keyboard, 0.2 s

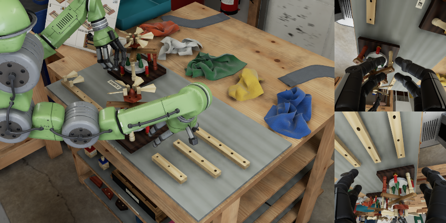R -3 862 929, -23 87 44, -88 0 -47, 124, tips 19 -70 147, 18 70 147, -18 70 146, -18 -70 146. L -212 815 1246, 29 93 -23, 59 2 81, 17, tips 18 17 146, 18 -17 146, -18 -17 147, -18 17 146. Base. Camera 1885, -2 64 77, 100 2 0

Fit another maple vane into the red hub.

L> a37 f15 w33 e18
